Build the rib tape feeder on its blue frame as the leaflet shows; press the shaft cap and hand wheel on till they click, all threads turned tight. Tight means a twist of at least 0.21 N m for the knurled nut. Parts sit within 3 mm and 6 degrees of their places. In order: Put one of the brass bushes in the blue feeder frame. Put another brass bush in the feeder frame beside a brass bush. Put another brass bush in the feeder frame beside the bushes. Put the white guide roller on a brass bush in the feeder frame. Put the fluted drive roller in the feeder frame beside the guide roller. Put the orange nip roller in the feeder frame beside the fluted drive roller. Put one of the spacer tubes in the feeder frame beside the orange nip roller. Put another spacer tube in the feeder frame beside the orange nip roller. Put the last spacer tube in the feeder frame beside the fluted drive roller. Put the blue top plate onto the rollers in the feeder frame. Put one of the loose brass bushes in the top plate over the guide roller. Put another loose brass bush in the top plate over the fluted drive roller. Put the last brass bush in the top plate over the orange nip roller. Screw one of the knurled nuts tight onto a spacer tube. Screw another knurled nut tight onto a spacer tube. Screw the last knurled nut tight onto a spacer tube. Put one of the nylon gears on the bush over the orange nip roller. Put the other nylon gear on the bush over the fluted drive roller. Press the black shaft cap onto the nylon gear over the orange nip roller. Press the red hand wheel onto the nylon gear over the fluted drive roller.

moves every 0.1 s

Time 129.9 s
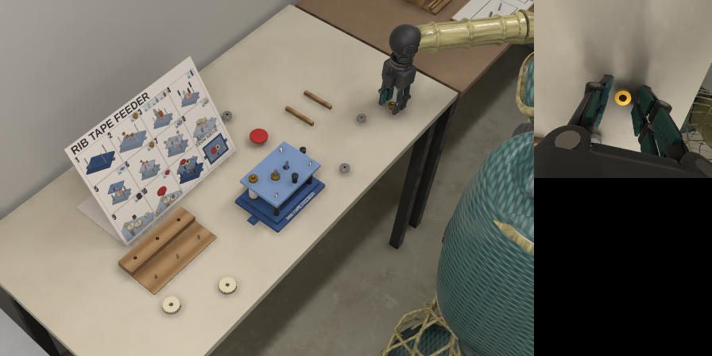C551 R588865612501600501567500426039e707807624

hold
hold
R499498499
R497492497
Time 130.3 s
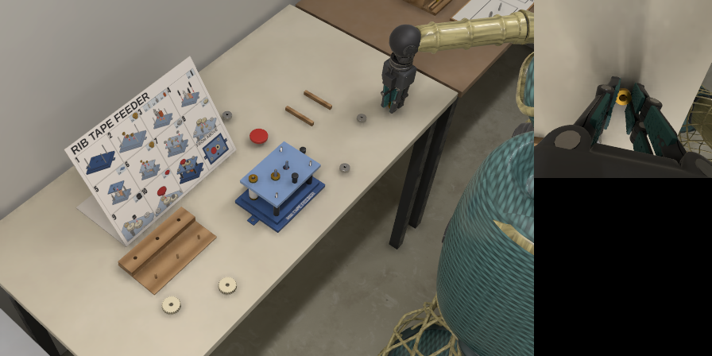C551 R588864612501600501567500426020e707807624

R493485494
R484480485
R475479476
R469480471
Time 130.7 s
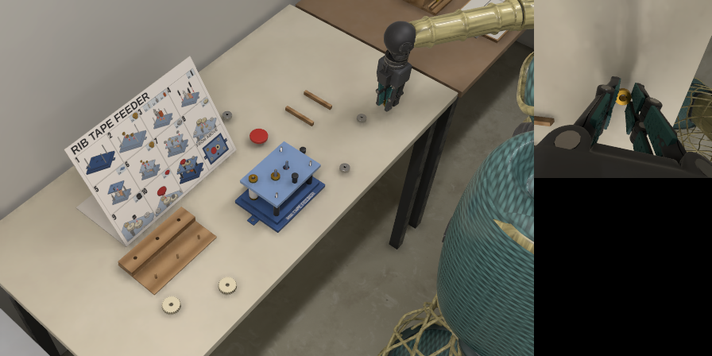C551 R581857606501600501567500426020e698791628

R467481468
R466481466
R464481465e448448501
R461481463e444453498
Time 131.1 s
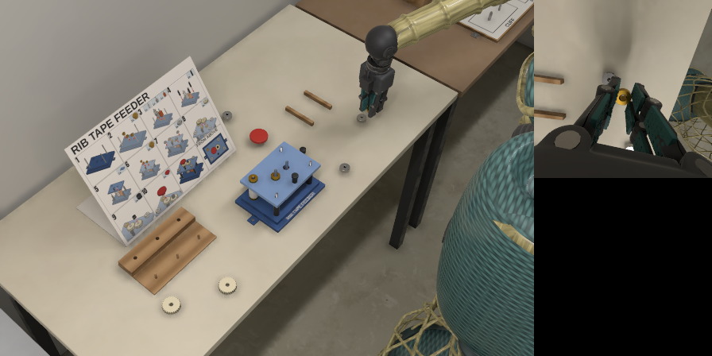C551 R569850594502600502567500425020e676763630

R460481462
R460481462499499501500
R460482462e445465488
R461483462e447471487
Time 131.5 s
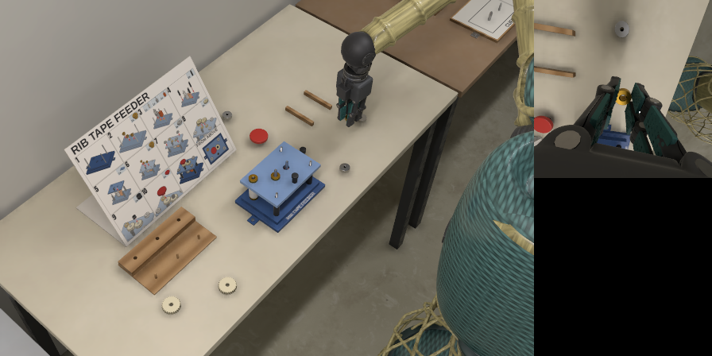C551 R550841576501600502567500426020e651744626

R460483462e447473484
R460483462e448476482
R460484461e450479480
R460485462e451481478
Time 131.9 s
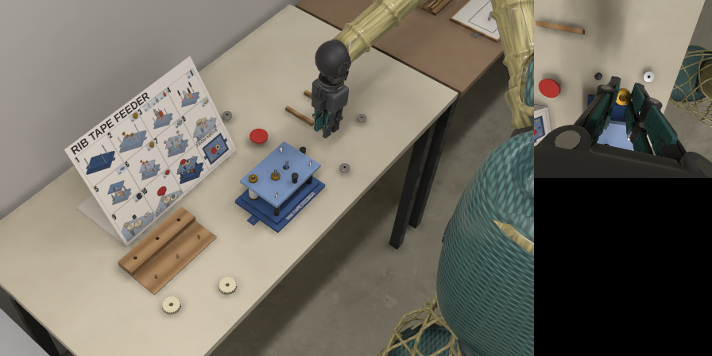C551 R535835561501600502567500426020e627733617

R460485462e453484477
R460486462
R460488462499500500500
R466493468e462494479
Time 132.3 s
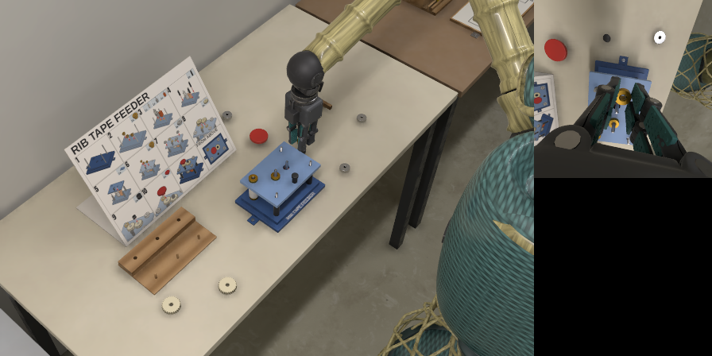C551 R516829543502600501567500426020e606726605

R475501476499500501500e470500486
R485507487e481503493
R494510495
R499508499
